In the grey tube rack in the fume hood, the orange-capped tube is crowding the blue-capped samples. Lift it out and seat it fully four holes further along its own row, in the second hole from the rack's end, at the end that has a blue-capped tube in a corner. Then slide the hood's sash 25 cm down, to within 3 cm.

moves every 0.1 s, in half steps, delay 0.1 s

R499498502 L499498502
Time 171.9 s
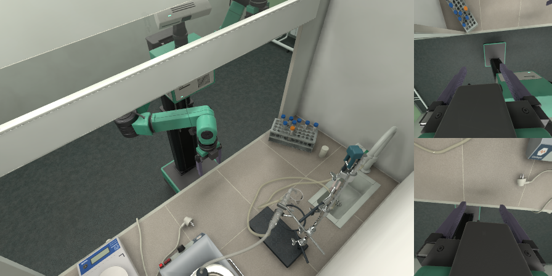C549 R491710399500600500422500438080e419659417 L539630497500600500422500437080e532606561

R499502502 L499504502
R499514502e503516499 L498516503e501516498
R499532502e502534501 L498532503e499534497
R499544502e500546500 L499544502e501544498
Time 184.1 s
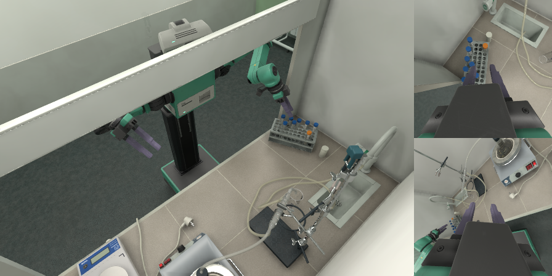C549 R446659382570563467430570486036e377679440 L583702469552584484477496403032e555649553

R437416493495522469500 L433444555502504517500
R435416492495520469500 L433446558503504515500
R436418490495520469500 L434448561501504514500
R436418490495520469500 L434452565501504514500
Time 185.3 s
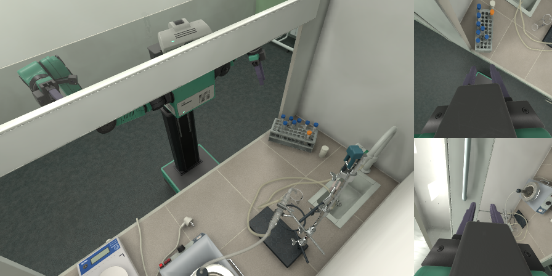C549 R404607372572506430489599498033e383671435 L553679495532593481472491405032e550655572

R466456475497514482500
R483476485497508489500
R495490497
hold
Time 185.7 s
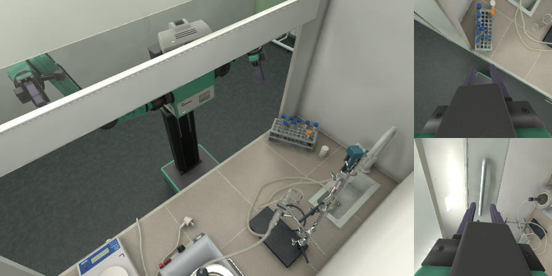C549 R397598367565494424504600496033e387666434 L553679495532593482472491404032e550654572

hold
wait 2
R501496505
L502500504
R501496505
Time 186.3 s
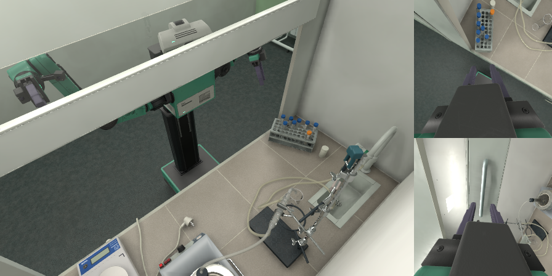C549 R396598367565494424504600496033e386666434 L553679495532593482472491404032e550654572

hold
hold
hold
R518494481
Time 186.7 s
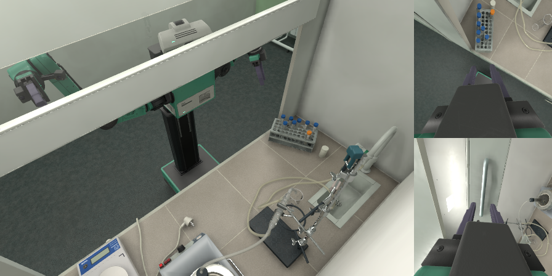C549 R396597367565494424504600495033e386666434 L553679496532593482472491404032e550655572

R537492461
R540492456
R533494464
R517494482
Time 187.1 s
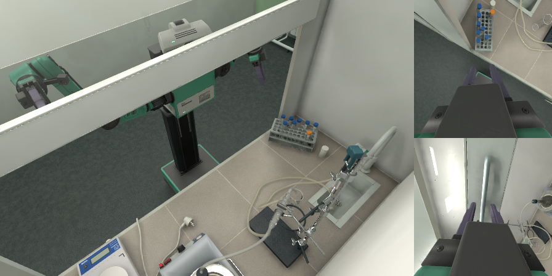C549 R403596359565494424504600496033e390664432 L553679495532593482472491404032e550655572

R504496498
hold
R499498506500500500466 L498498503
hold
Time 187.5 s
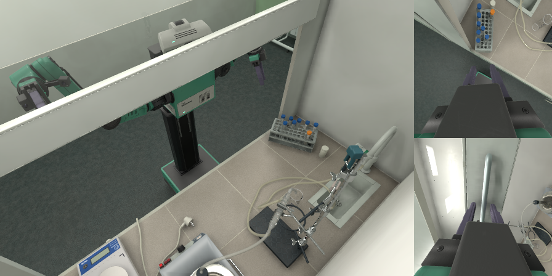C549 R404596357565494424504600495033e391663432 L553679496532593482472491405032e550655572

hold
R501498503
hold
hold
